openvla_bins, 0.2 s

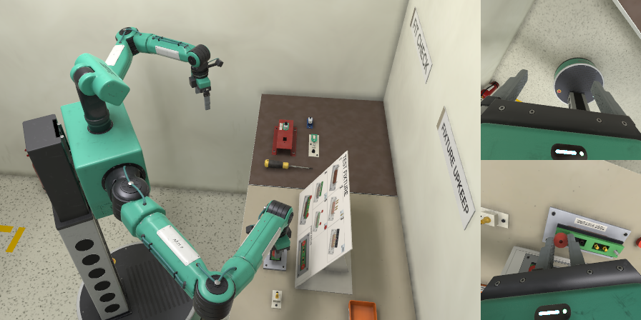R 122 315 1607, 1 71 71, -33 -66 67, 23. L -158 -257 1953, 1 70 71, 39 65 -65, 110. Base. Camera 1437, -2 -70 -71

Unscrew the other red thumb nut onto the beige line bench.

128 128 128 128 66 67 30 128 128 128 128 128 128 255 128 128 128
